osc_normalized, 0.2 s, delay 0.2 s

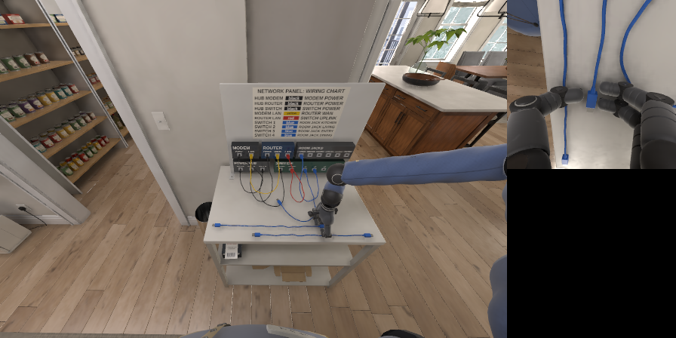R 584 -351 3, 0 -8 -100, 100 5 -1, 22, tips 0 -24 159, 15 21 159, -15 21 161. Base. Head 0 42. Camera 140 -8 815, 74 0 -67, 0 -100 0

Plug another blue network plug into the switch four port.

[0.000, 0.000, 0.000, 0.000, 0.000, 0.000, 0.90, 0.000, 0.016, -0.006, 0.000, -0.022, -0.004, 0.000, -0.024, -0.005, 0.000, 0.000, 0.000, 0.000, 0.000]
